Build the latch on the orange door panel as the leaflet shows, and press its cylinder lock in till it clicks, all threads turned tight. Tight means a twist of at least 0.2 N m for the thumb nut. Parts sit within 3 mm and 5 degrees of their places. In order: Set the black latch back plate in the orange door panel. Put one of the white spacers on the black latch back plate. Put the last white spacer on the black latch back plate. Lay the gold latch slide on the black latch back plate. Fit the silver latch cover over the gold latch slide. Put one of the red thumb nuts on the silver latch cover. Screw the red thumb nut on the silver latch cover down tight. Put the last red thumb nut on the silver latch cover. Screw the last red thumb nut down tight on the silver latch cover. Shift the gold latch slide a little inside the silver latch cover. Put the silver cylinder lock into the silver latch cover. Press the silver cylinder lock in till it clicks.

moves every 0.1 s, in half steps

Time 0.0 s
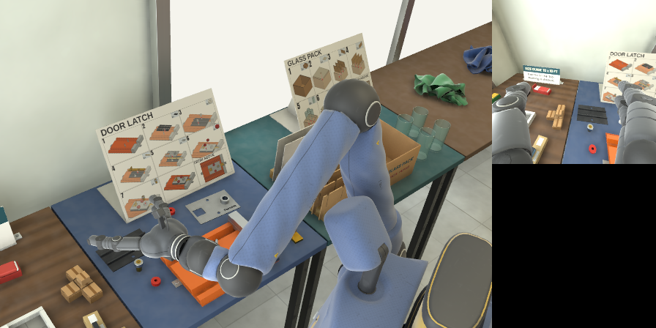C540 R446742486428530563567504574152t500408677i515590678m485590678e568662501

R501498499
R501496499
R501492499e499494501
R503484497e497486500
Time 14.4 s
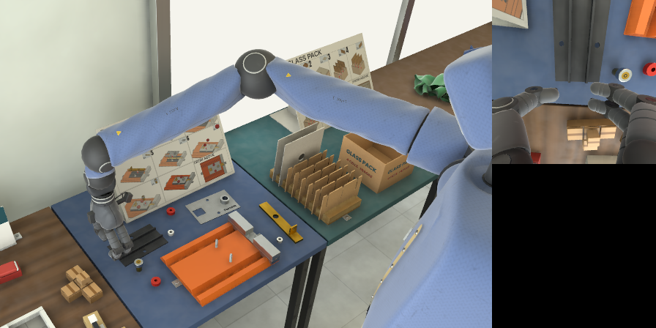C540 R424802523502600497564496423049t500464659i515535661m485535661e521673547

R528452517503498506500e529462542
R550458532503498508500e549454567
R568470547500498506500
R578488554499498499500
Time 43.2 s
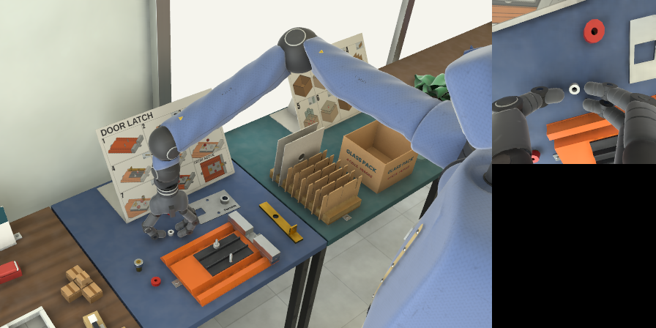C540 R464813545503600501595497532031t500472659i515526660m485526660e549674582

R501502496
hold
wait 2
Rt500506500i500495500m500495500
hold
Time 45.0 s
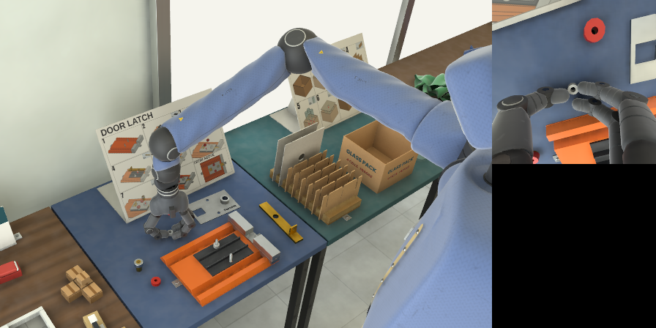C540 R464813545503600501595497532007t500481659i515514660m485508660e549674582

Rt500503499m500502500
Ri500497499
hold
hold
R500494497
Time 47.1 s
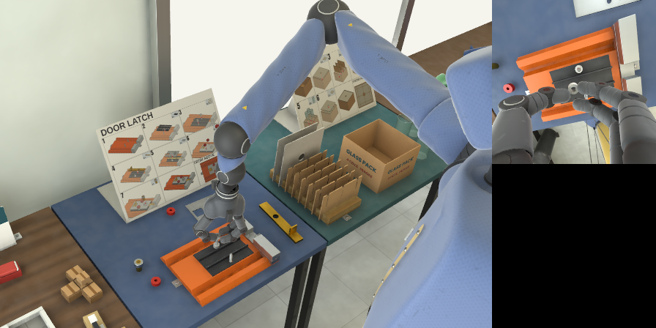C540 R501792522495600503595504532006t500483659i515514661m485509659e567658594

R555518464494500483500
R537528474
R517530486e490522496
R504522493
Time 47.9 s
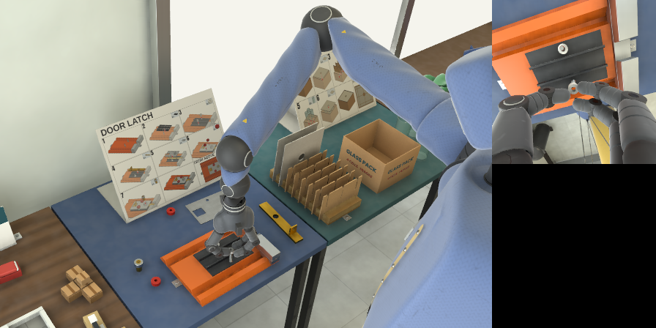C540 R510799517502600500595498532006t500483659i515514661m485509659e564663593

hold
hold
R501502496
R503506497
R503504497
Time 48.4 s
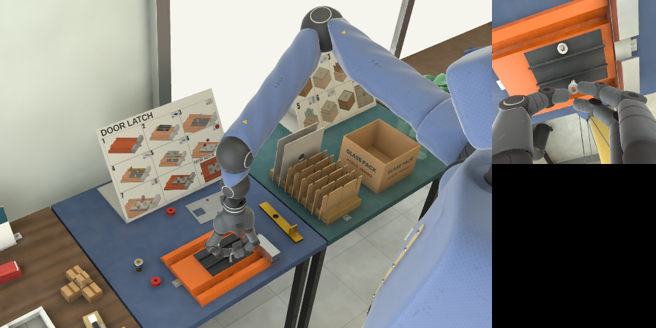C540 R510800517502600500595498532006t500483659i515514661m485509659e564664593

R503502497
R501502496
hold
hold
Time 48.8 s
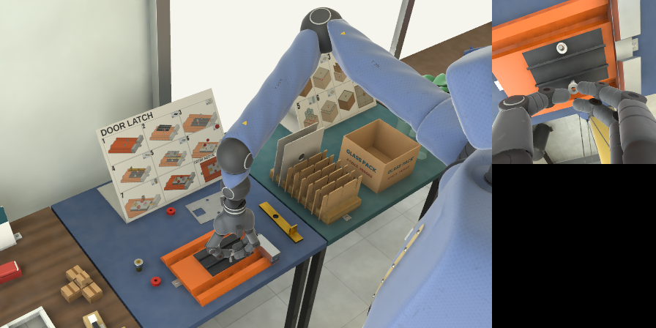C540 R510801517502600500595498532006t500483659i515514661m485509659e564664593

hold
Rt500503499i500494497
hold
hold
hold
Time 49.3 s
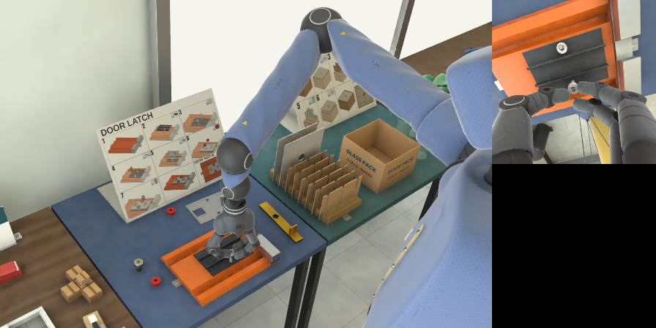C540 R510801517502600500595498532006t500482660i515514661m485509659e564664593

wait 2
R500498497
hold
R500500497
R500502497
R500504497
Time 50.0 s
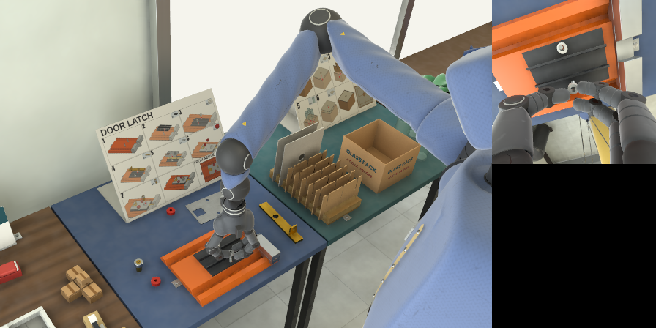C540 R510801517502600500595498532006t500482660i515514661m485509659e564665593

R501504499
R503504497
hold
hold
hold
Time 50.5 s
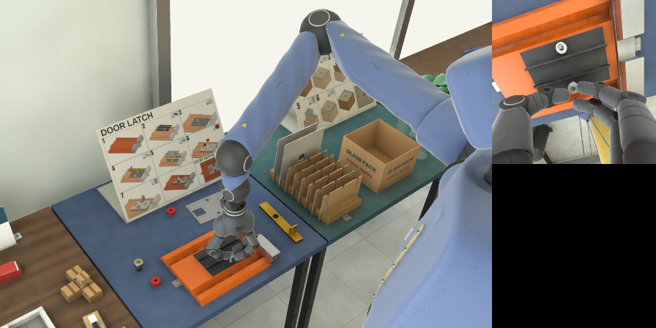C540 R510803517502600500595498532006t500482660i515513661m485509659e564665593

R500504497
R500510497
R500512497
R500514497
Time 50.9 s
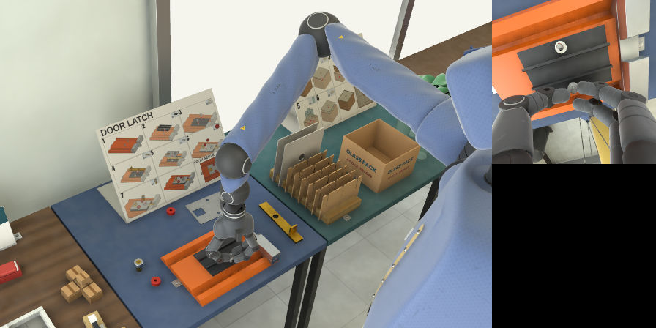C540 R510805517503600500595498532006t500482660i515513661m485509659e563667593

R500514497
R500512497
R500508497
R500504497
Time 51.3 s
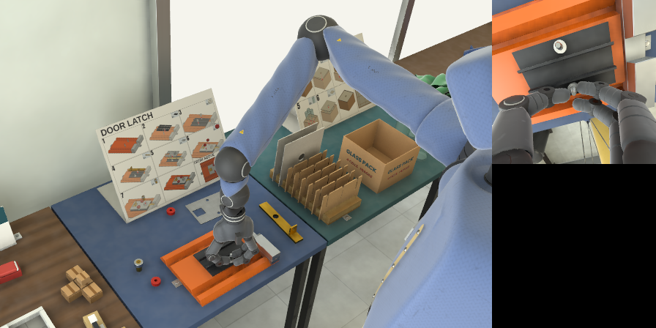C540 R510808517502600500595498532006t500482660i515513661m485509659e562670593

hold
R501500499
hold
hold
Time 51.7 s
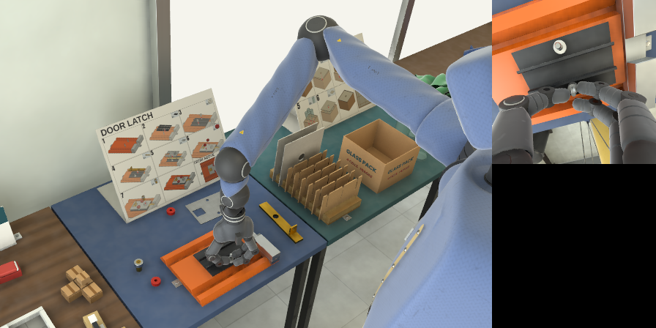C540 R510808517502600500595498532006t500482660i515513660m485509659e563670593

Rt500503499i500496498
Rt500501499i500499499
Rt500499500i500501500m500501500
Rt500498500i500502500m500503500
Rt500496500i500504500m500504500
Rt500495500i500505500m500505500
Rt500498500i500505500m500508501
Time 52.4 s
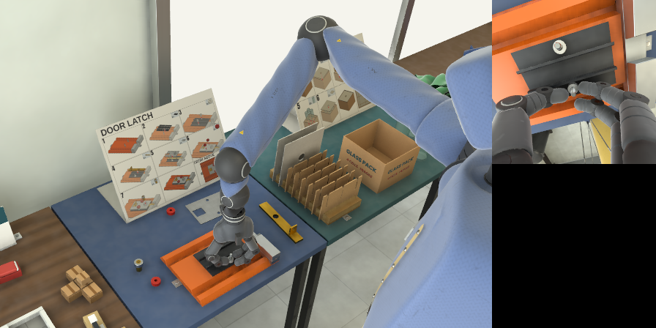C540 R510808517502600500595498532014t500479660i515517660m485512659e563670593

Rt500500499i500503500
hold
Rm500502500
hold
Rm500501500
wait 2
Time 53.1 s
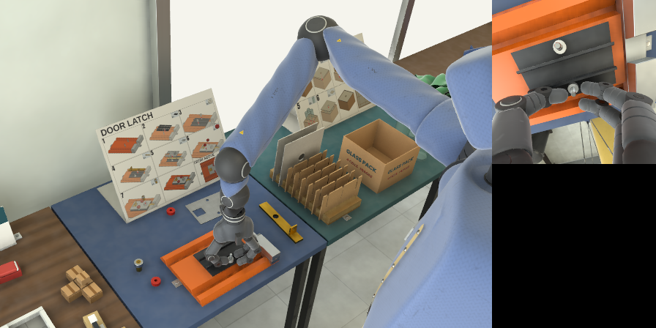C540 R510808517502600500595498532019t500478659i515520660m485519660e563670593

R500478497t500497500i500504500m500504500
R500458497500502500500
R506446500501510504500t500497500e518464507
R511442503503516508500
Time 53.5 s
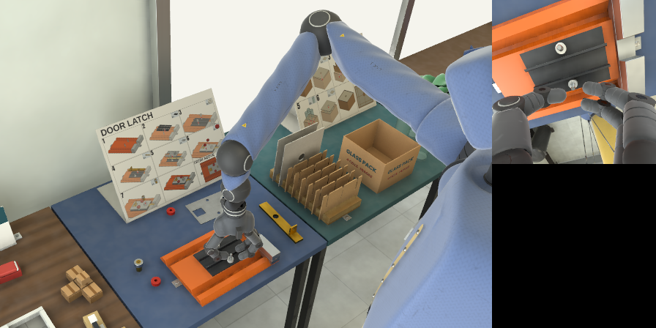C540 R510801517501600500596499529025t500476659i515523660m485523660e565665594

R520444508504522516500
R530450515504528521500
R543458522503534525500
R550464529505540527500
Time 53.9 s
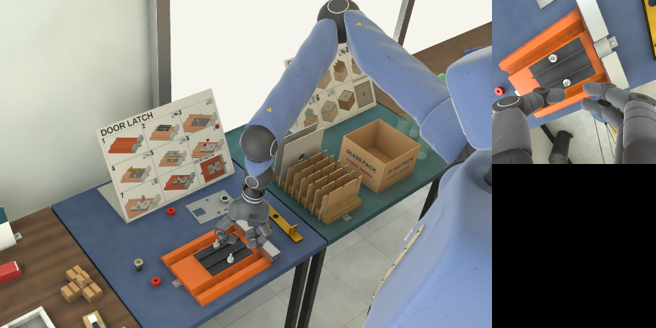C540 R516790521486599504599513508026t500475659i515524660m485523660e578659600

R560474536502548521500
R563482539496552513500e582498536
R563490542492554500500e577496530
R561496543487554490500e575500526
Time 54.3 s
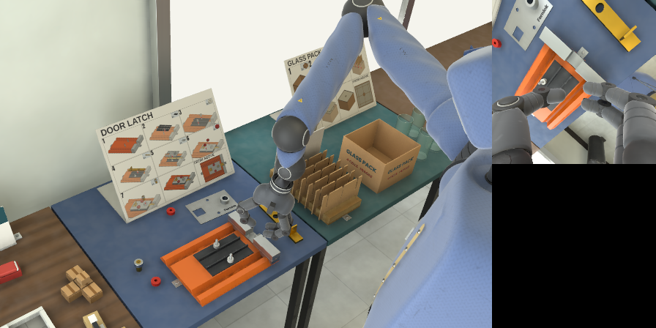C540 R530786531479597509593523470026t500475659i515524660m485523660e594658608

R558502543486552483500e578504526
R557508542484550479500e575510523
R554512539486546480500e569516521
R551514536489540483500e569518521
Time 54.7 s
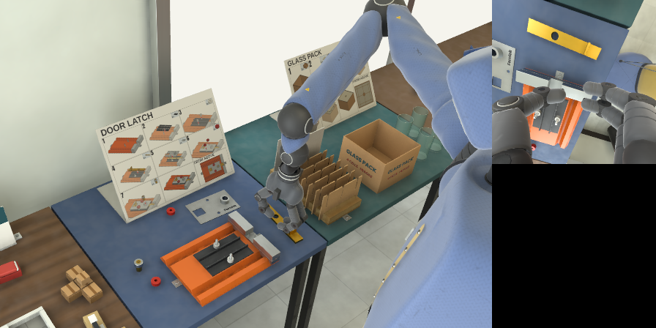C540 R542788540494600502576506436026t500475659i515524660m485523660e610659613

R548520533493534487500e564522518
R543524531494528492500e560524514
R536526524497522494500
R527530518499516496500
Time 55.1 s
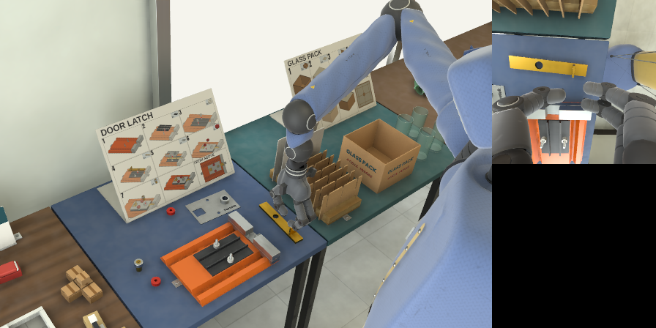C540 R552794547501600497560497420026t500475659i515524660m485523660e622664616

R517534511
R509532503
R504520499
R500506497501500501500
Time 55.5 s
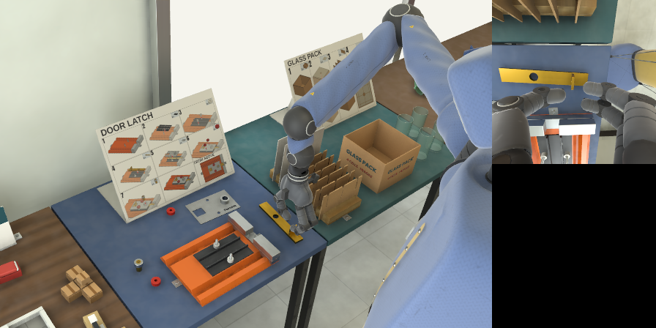C540 R555801549502600497557496418026t500475659i515524660m485523660e624669617

hold
hold
hold
R504508501
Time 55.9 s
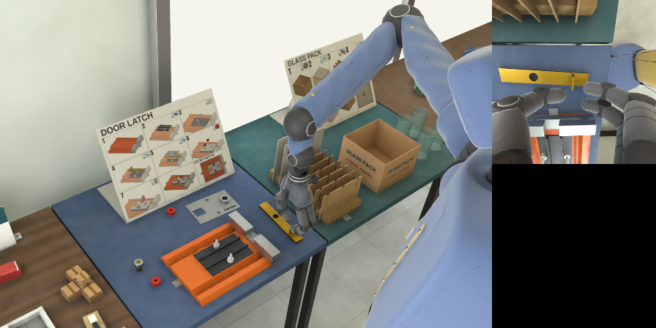C540 R554801549502600497557497418026t500475659i515524660m485523660e624669617

R510520504
R510524504500502500500
R507526504e511516503
R506524503e503512500
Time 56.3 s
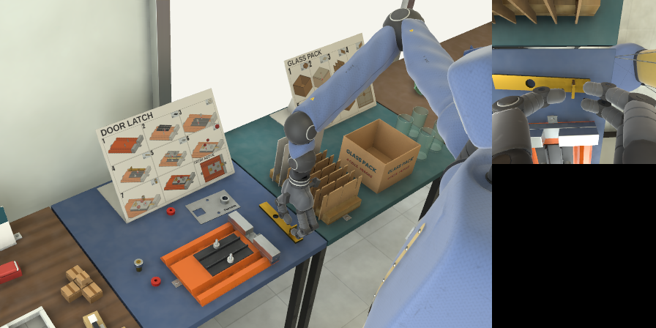C540 R556807551502600497556496418026t500475659i515524660m485523660e625672617

R503520500
R500510497
R500506497
hold
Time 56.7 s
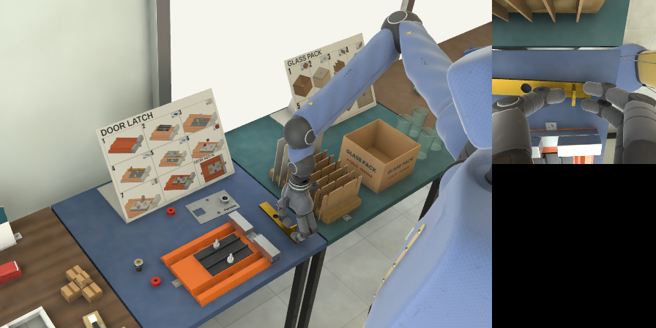C540 R556810551502600497557496418026t500475659i515524660m485523660e625674617

hold
hold
Rt500507500i500494500m500495500
hold
Rm500495500
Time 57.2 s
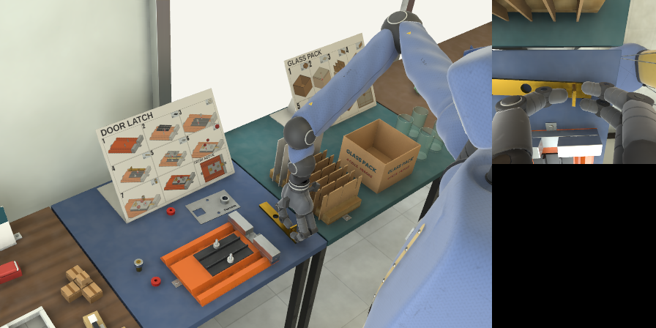C540 R556810551502600497557497418018t500480659i515520661m485520660e625674617

Rt500503500i500494500m500495500
Rt500502500i500494500m500495500
Rt500502500i500494500m500495500
Rt500503500i500494500m500495500
